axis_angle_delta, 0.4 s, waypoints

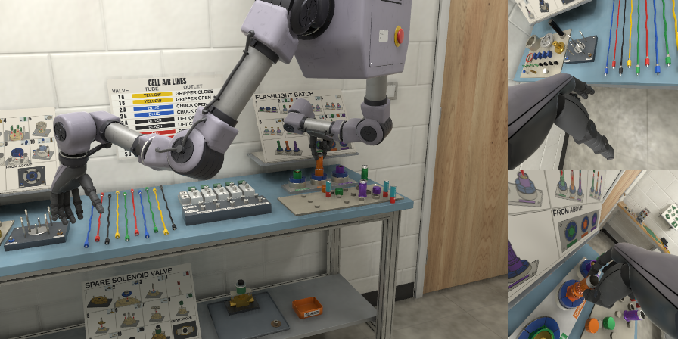R 343 -467 985, 0 0 -100, -42 -91 0, 10, tips 15 30 124, 22 65 125, 5 45 63, -12 43 56, -28 40 51. L 492 451 1022, -37 -5 -93, -93 -7 37, 96, tips 15 12 123, 26 -105 124, 5 -106 125, -16 -106 122, -40 -102 103. Base. Camera -441 945 1402, 60 -75 -28, -79 -61 -3

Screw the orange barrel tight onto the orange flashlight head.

right position: -0.1 0.0 0.0; rotation: -0.18 0.96 -0.22 0.4; gripper: 1.1; thumb: 0.0 -0.1 0.0; index: 0.0 0.1 0.0; middle: 0.0 0.0 0.0; ring: 0.0 0.0 0.0; little: 0.0 0.0 0.0
left position: 0.0 0.0 0.0; rotation: 0.21 -0.90 -0.39 0.2
base: 0.0 0.0 0.0
